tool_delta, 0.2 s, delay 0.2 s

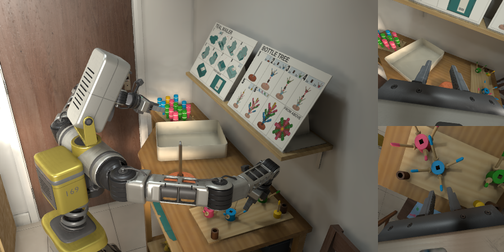R 249 929 1067, -25 95 16, 54 0 84, 30. L -128 669 1418, 74 46 49, 55 0 -83, 46. Base. Camera 1047, 1 47 88, 100 -1 0

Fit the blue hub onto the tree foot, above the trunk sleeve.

R499501530
